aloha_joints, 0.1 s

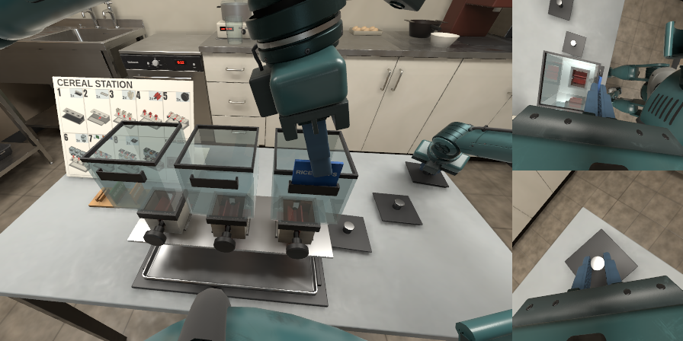R joints 95 69 -122 70 64 -48 74, 515 -646 30, 33 -48 -82, -82 -57 0, 23. L joints 113 4 -74 98 118 -85 -5, 283 -120 327, -9 -30 -95, -96 27 0, 3. Torso joints 309. Base. Camera 111 -15 484, 73 -13 -67, -18 -98 0
[1.966, 0.072, -1.292, 1.710, 2.051, -1.477, -0.096, 0.02, 1.652, 1.213, -2.129, 1.216, 1.119, -0.843, 1.296, 0.21, 0.309, 0.000, 0.000, 0.000]

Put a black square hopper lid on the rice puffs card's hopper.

[1.966, 0.072, -1.291, 1.711, 2.051, -1.477, -0.095, 0.16, 1.669, 1.222, -2.121, 1.228, 1.122, -0.863, 1.277, 0.16, 0.309, 0.000, 0.000, 0.000]
